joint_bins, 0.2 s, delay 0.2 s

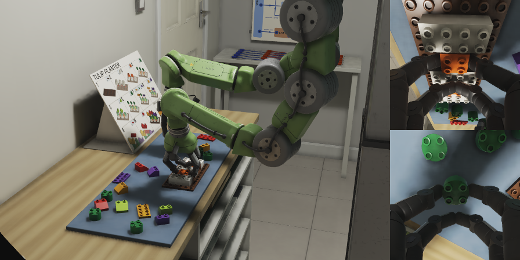R joints -2 -4 54 49 137 123 11, 528 -179 64, 0 0 -100, -63 78 0, 25, tips 18 -19 146, 18 21 147, -18 5 141, -18 -5 141. L joints -16 -5 19 92 159 123 -22, 431 2 46, 0 -38 -93, 100 1 0, 25, tips 18 19 146, 18 -21 147, -18 -4 143, -18 6 143. Torso joints 724. Base. Camera -14 1462 724, 26 -90 -34, -96 -28 1

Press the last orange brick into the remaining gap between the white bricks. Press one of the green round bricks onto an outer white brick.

128 128 128 128 128 128 128 20 128 128 128 128 128 128 128 128 128 128 128 128 128 128 129 129 126 131 127 20 128 133 131 128 120 135 128 123 134 128 134 133 128 128 128 128
